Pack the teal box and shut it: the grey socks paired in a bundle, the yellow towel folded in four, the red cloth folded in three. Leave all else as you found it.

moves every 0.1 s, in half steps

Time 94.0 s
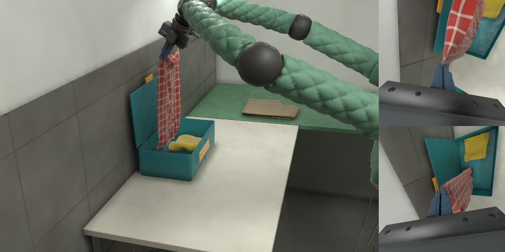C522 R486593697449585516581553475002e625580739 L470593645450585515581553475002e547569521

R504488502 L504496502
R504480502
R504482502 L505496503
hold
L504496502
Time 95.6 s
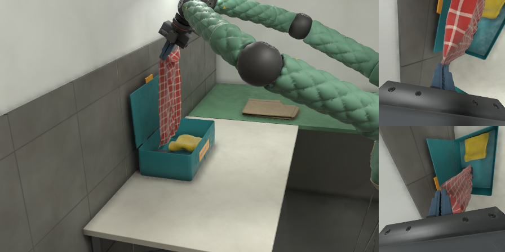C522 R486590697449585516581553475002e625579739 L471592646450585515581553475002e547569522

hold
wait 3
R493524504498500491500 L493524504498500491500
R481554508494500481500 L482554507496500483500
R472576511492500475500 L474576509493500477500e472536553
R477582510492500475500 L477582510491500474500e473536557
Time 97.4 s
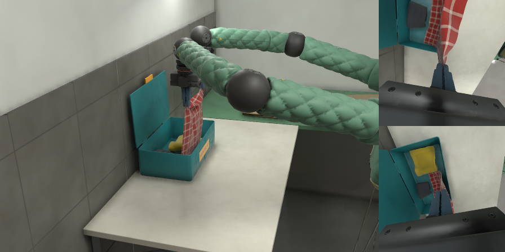C522 R509637690499600501596501471002e622600745 L494639638500600500596500471002e540586520

R538554489 L538552489
R522554495 L522552495
R501554502 L501554502
R485556507 L485556507
R466554513 L466554513498500501500e483528538
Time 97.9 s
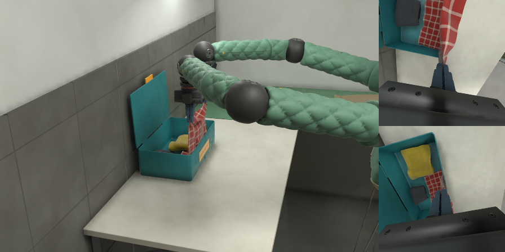C522 R510653690500600500596500471002e623609749 L495655638500600500596500471002e538593518

R453552516 L453550516497500503500e482524552
R447552519 L447550519496500501500e480530559
R445552518 L445552518496500501500e479534562
R442554518 L443552520494500502500e480534569
R442554518 L442552518491500505500e481538574
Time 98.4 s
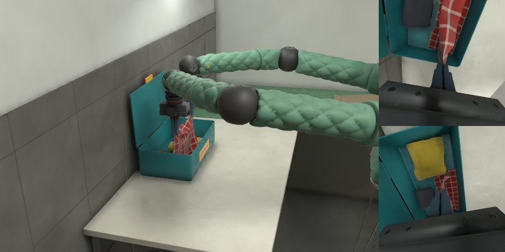C522 R494668695500600500596500471002e615617741 L479671643500600495596499471002e534598530

R443556520 L442554518491500505500e483540578
R446554520 L445552518491500505500e485540578
R453552516 L453550516491500505500e488538576
R465550511500500500500 L466550513493502504500e489540570
R487546506499500496500 L487548506493500498500e491538560
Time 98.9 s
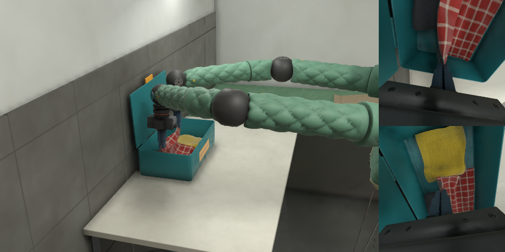C522 R481684699501600500596499471002e606625729 L465687647497599487595499470002e531606545

R512542498497500490500 L512540498491498492500
R539542490496500483500 L538538492489498483500
R557540483493500477500 L557540483488498476500
R567542480491500471500 L567538480489498472500
R571546479490500469500 L571540479491498471500e494544518
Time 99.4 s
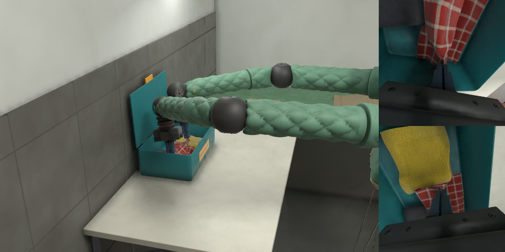C522 R493697695521597494593478472002e605633728 L478698643517596477594477473002e530613548

R567546480491500471500 L565540481491498471500e495544522
R558544485492500475500 L558540485492498475500e494548526
R539544490494500481500 L541540489494498484500e495546525
R522544495 L522536495498498491500e496538527
R510536497 L509534498499500496500
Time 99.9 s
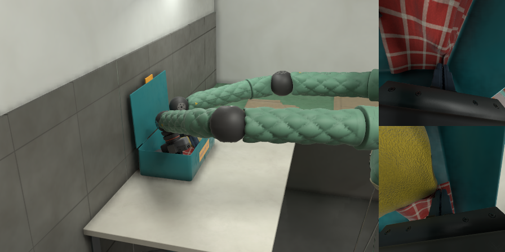C522 R503710692537592489588461473002e606642729 L488710640533591473589461476002e529620548

R504528502500500500510 L503526500499500498510
R504516502499500498507 L504514499500500500507
R506500500500500500511 L504500499501500502513
R507498499 L504494499
R507496499498500501514 L507494499498500501514
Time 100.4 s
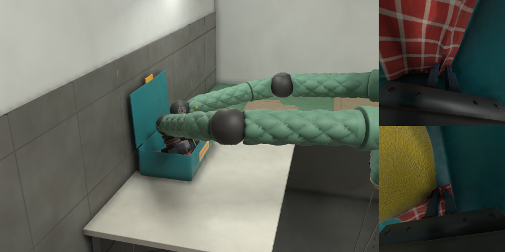C522 R504713692538592489588461473019e607644729 L489713640532591473589461476022e529622548

R507494499
L506498500
hold
L504496499
R504496499
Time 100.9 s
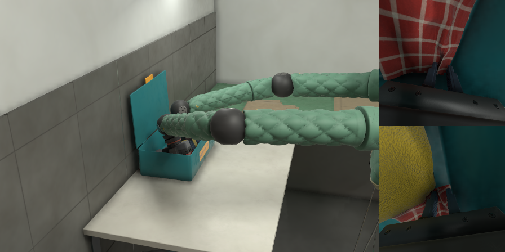C522 R505713692538592489588461474021e607644730 L490713640532591472589461476022e529622548

hold
hold
hold
R498474501502500506500 L501488502501500502500
R491450502505500512500 L498480501503500503500
R487422503506500519500 L498470501502500506500
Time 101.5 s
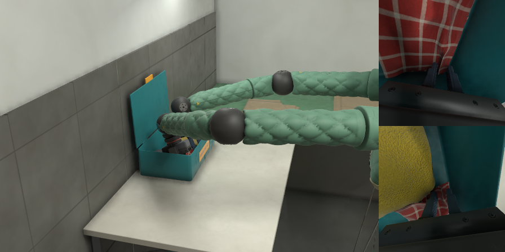C522 R503708692534594490590465473021e608641731 L489711640531591473589462476022e529621547

R485406505507500523500 L496466501501500507500
R485396507508500528500 L494460502502502509500
R487398506508496528509 L493454504503502510500e502484509
R485404505506488526500 L493452504505500512500e502480506
R480414501505480525519 L494450502506500510500e501486502
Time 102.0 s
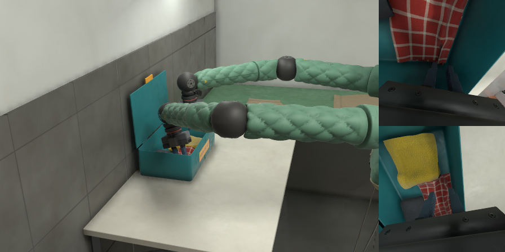C522 R499682693510599498596490476030e613626739 L487701640523594476592471474022e530614543

R479428500504474520500 L496450501508500512500e502486496
R479442500503468516512 L494450502509500513500e502486496
R482450500502466512500 L496450501508502512500e502486499
R482452500503466510511 L497450500508500512503e503486492
R480450498506466510500 L500448494509500513500e504486483
